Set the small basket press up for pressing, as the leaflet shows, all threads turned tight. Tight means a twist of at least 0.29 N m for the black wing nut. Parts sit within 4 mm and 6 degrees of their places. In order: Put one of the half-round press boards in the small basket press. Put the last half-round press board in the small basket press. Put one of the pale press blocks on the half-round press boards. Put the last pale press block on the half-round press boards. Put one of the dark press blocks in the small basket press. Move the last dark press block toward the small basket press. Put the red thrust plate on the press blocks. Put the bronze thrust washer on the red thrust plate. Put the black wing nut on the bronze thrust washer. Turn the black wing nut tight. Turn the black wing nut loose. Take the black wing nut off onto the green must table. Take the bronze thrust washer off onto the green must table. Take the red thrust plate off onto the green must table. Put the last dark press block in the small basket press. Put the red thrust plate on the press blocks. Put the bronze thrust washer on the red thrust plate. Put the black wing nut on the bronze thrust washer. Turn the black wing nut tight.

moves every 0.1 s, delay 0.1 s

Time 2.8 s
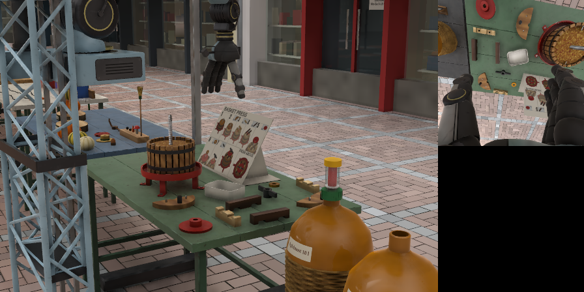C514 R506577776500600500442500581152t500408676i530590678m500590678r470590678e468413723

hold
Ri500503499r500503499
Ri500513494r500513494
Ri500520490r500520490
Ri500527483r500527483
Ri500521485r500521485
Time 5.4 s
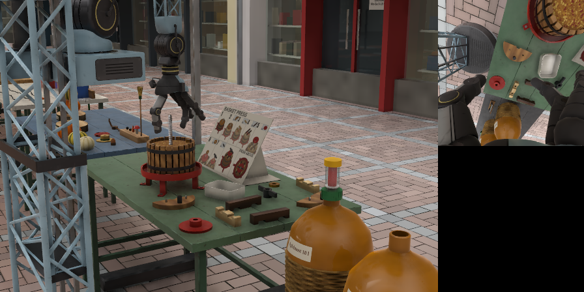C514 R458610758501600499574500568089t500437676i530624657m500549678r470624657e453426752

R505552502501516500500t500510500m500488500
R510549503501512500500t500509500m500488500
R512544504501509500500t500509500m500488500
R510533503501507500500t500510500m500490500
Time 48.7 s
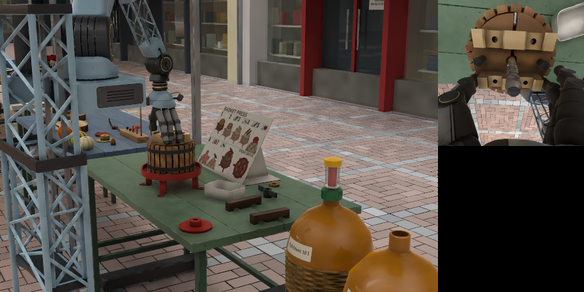C514 R443626820500600500552500415124t500424676i530595676m500572679r470595676e406458773

Rt500499500
Rm500500501
Rt500498501m500502501
hold
Ri500502499m500501500r500502499
Rt500499500i500515492m500503499r500514492
Rt500499499i500517491m500504499r500517491
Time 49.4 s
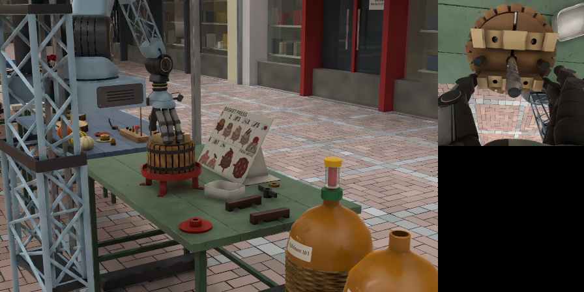C514 R443626820500600500552500415130t500421677i530596676m500574680r470596675e406458773

R500498499t500499499i500516490r500516490
R500489499t500498499i500515489r500513491
R501482499500499500500i500513490r500512491
R503482496500498500500
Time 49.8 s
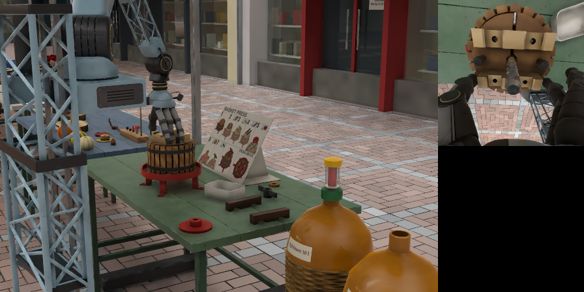C514 R443624819500600500552500415134t500420676i530614665m500578679r470614665e406457772

R508486491500495500500t500496500i500505496m500505499r500506495
R516486481500491500500t500493500m500508499
R523483471500486501500t500490500m500511500
R531481461499482501500t500494501i500501499m500508500
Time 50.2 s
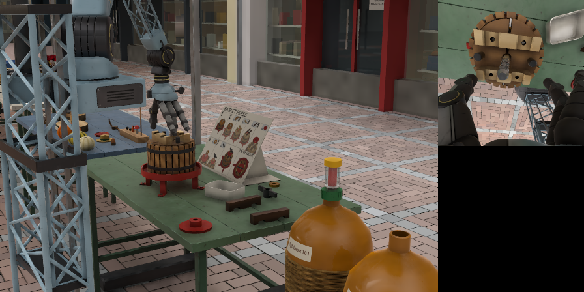C514 R447616814501600500561500421147t500414676i530624658m500584678r470624657e412447765

R538483455499479500500t500496500m500504500
R540487454500478500500t500498500
R541491455500479501500
R540496457499481501500
